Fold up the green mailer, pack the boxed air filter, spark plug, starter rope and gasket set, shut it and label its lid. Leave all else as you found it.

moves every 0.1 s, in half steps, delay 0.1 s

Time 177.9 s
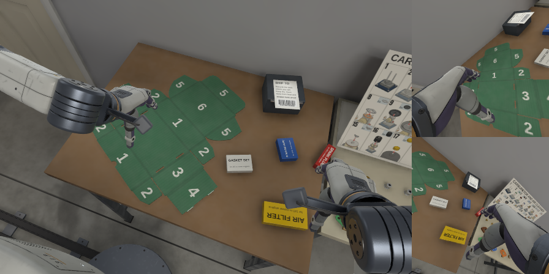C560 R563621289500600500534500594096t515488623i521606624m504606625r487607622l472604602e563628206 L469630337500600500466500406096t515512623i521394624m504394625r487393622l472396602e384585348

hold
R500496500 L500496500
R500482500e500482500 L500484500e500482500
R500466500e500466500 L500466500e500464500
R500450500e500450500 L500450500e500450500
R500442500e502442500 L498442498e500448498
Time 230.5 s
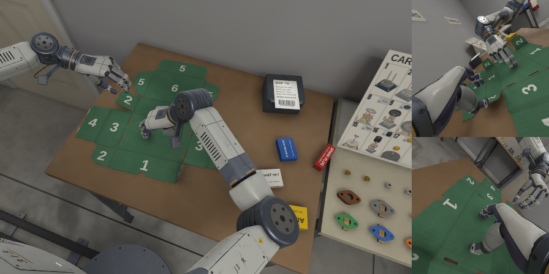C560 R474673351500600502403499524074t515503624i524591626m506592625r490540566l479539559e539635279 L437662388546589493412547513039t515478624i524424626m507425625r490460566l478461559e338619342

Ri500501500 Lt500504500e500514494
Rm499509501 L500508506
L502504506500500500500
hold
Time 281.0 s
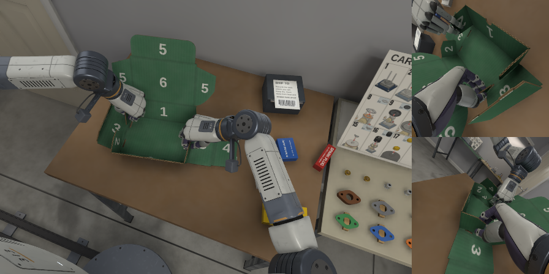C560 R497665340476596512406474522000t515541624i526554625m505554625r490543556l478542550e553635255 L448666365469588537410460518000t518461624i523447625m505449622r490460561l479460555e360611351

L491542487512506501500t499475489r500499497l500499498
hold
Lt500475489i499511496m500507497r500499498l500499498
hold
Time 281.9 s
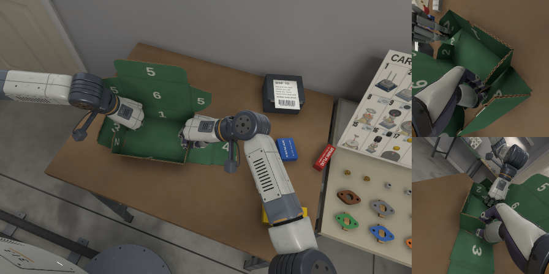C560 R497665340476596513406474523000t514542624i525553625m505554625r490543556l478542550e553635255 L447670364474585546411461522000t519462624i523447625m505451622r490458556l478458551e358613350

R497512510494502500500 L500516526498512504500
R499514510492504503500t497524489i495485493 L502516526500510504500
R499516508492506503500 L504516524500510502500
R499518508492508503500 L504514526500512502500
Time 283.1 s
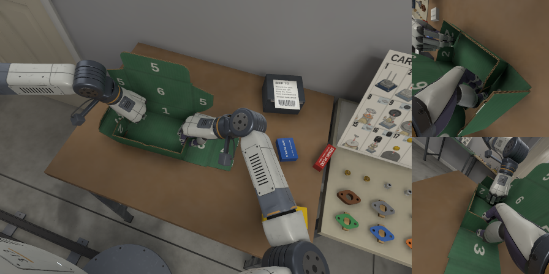C560 R496669344473596503410474534000t511542624i521554625m506554625r490543556l478542550e550637259 L449670371481585549415461536000t520462624i524447625m505451622r490458556l478458551e359612351

R502528498
R502528498t503523490i498483492m499487493 Lt497475489i497511495r500499500
hold
R502522496t504523491i497484493
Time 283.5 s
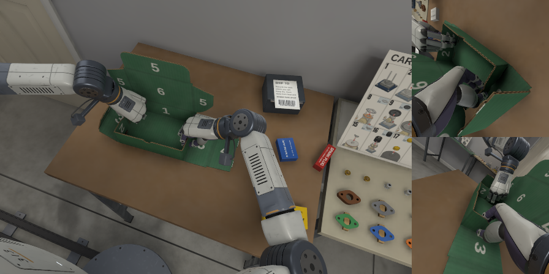C560 R496671344473596504410473534000t510542624i523554625m506554625r490543556l478542550e550637259 L449670371481585549415461536000t520462624i523447625m505451622r490458556l478458551e359612351

R502522496
Rt505523490i495485493
hold
R502522496 Lt498487495i499506498m500503498
R502524496t506523490i495484493m500486492 L499510508t501500500i500501500m500501500
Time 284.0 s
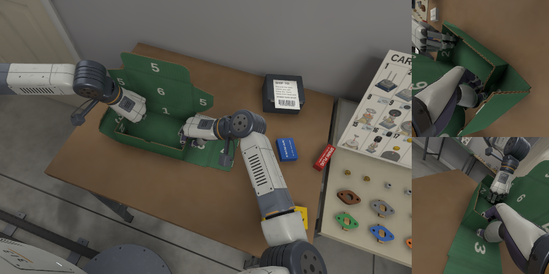C560 R496671344473596505410473534000t511542624i525554626m505555625r490543556l478542550e550637259 L449670371481585549415460536000t519462624i522447624m505451622r490457556l478458551e359612351

R502526496 L499506508t500502500i500498500m500498500
R502528496t507527487i495486494m499487493 L499502510t500504500i500496500m500495501
L502488502t498510500i500490500m500487501r500501502l500501501
L509468487t497519500i501481500m500478502r500502504l501502505e506478506
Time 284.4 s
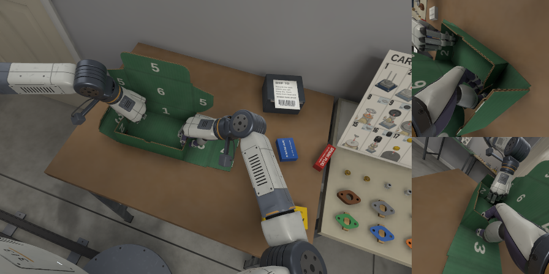C560 R496671344473596506410473534000t512543624i523555626m508555626r490543556l478542550e550637258 L449669371480585549416460536009t519467624i522442625m504445623r490457557l478458551e359611351

L514452475t497515500i501480500m501481502r500501503l500501503
R502528494492498501500 L516448471t497509500i501488500m501487501r500501506l501502505
L516450471m501494501l501501504
R500528496 L514450473i500500501r500501505
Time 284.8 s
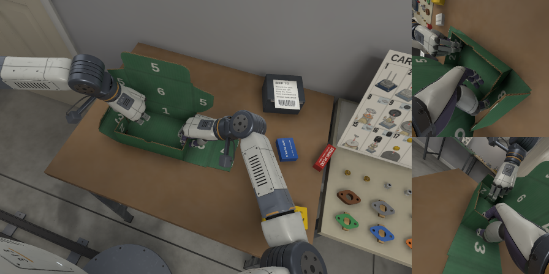C560 R496671344474596506410473533000t511543623i523555626m508555626r490543556l478542550e550637258 L451661367480585549416460536042t516482624i523424625m505426625r490459562l478460556e360608352

L510438479496500494500r500500502
L501420492487500483500r500500502l500500502
L488416505478500474500m501500500
L475434512475500468500
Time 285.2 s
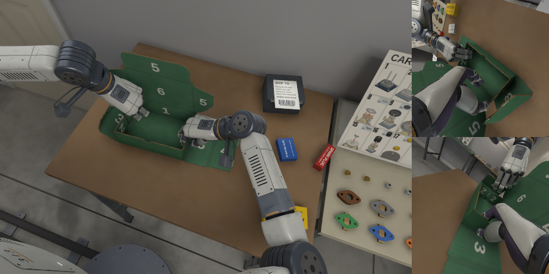C560 R496671344473596506410473533000t511543623i523555626m508555626r490543556l478542550e550637258 L452648363486588545413467538043t515482624i523424626m506424625r490460566l479461559e360603352

L467458513473500466500
L465472513473500466500
L463478513473500468500
L461484515475500468500e433518467
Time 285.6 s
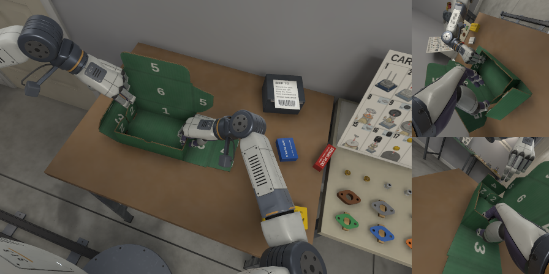C560 R496671344474596506409473533000t511543623i523555626m508556626r490543556l478542550e550637258 L446639364507595529409494541043t515482624i523424626m507424625r490460566l478461560e346605348

L461490515475500468500
L461498515475500468500
L461506513473500468500
L461516513473500468500
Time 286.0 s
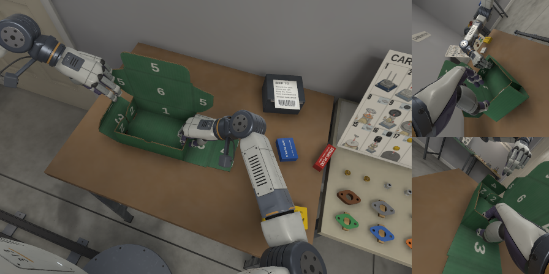C560 R496671344474596506409473533000t511543623i523555626m508556626r490543556l478542550e550638258 L439636365528595514411521540043t515482624i523424626m507424625r490460566l478461560e333609341

L461526513473500466500
L463538513475502466500
L461548513473500466500
L463554513473500468500
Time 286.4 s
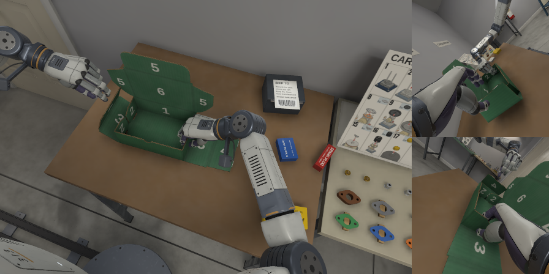C560 R496671344474596506409473533000t511543623i523555626m508556626r490543556l478542550e550638258 L432641366549587498419547535043t515482624i523424626m507424625r490460566l478461560e325617334

L463558513473500468500
L465560513475502468500
L473568510475502468500e516574469
L485580507478500470500e534592467
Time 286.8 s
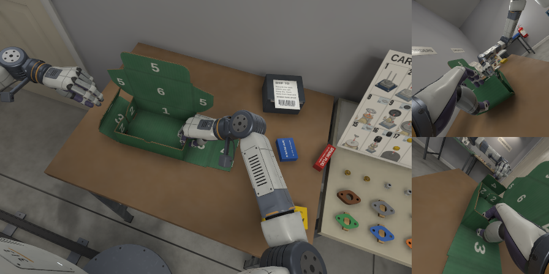C560 R496671344474596506409473533000t511543623i523555626m508556626r490543556l478542550e550638258 L425651368567573484432569525043t515482624i523424626m507424625r490460566l478461560e323627327

L496572500482500477500e536582471
L502544500489500489500
hold
L502502504500500500500
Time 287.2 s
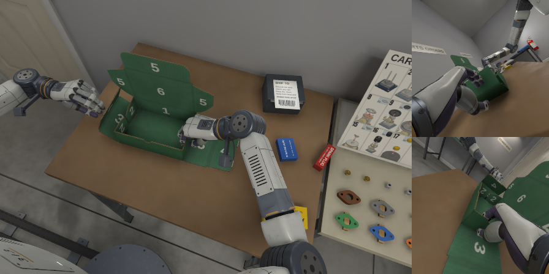C560 R496671344474596506409473533000t511543623i523555626m508556626r490543556l478542550e550638258 L424662367576561477442579517043t515482624i523424626m507424625r490460566l478461560e328641322

hold
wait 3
L504502504
L506502506
hold
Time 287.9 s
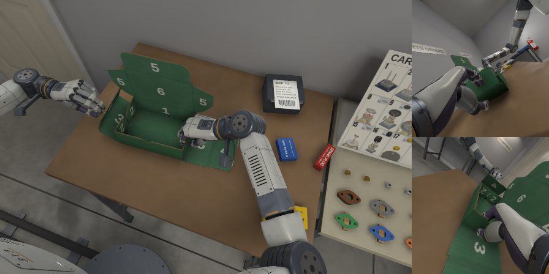C560 R496671344474596506409473533000t511543623i523555626m508556626r490543556l478542550e550638258 L424662368576561477442579518043t515482624i523424626m507424625r490460566l478461560e328641322

hold
hold
L518502497e510512497
L535502491e520524496
L549504486e524526498
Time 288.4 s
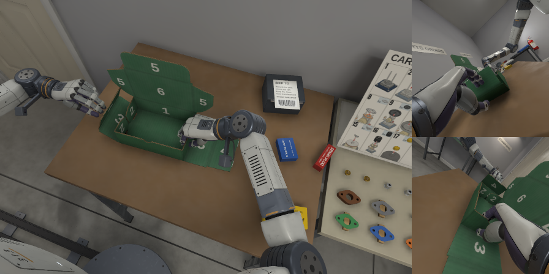C560 R496671344474596506409473533000t511543623i523555626m508556626r490543556l478542550e550637258 L426662367576561477442579518043t515482624i523424626m507424625r490460566l478461560e330643322

L549502486500500502500
L547496486501500508500
L549488488503500516500
L547482490506500526500
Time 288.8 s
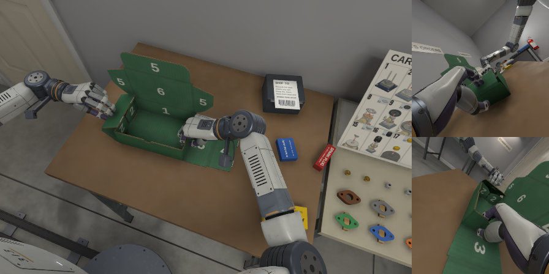C560 R496671344474596506409473533000t511543623i523555626m508556626r490543556l478542550e550638258 L434661364575562477441578518043t515482624i523424626m507424625r490460566l478461560e333645322

L547482488509500531500
L543484491511500535500
L539490491511500535500m499499500
L536494493511500535500
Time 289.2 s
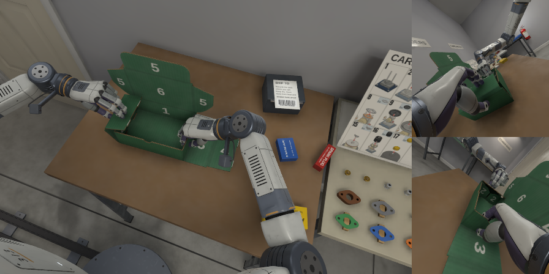C560 R496671344474596506409473533000t511543623i523555626m508556626r490543556l478542550e550638258 L442658362562576481427564522044t515483624i523424626m507424625r490460566l478461560e334639328

L532498493511500533500
L522502496508500521500t500497500e514468527
L512502499503500510500t500495500i500503499m500501500e507482513
L506504502t500490499i500505499m500503499r500500498l500500498
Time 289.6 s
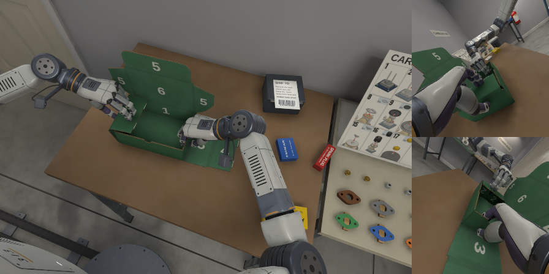C560 R496671344474596506409473533000t511543623i523555626m508556626r490543556l478542550e550638258 L447658361544589487415546526047t515486624i523424626m506424625r490460566l478461560e337632335

Lt500485498i500506499m500505499r500500497l501500497
Lt501485498i500505499m500505499
Lm500504500r500500497l501499497
Lt500495500i500501500m501500500r500500497
